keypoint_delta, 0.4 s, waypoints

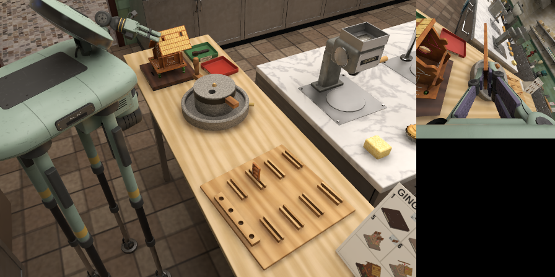R -276 767 1497, 92 38 -6, 25 -71 -66, 6. Base. Camera 1045, -3 69 72, 100 5 0

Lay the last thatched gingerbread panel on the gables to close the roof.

R476548550500502500498510508 B500500500
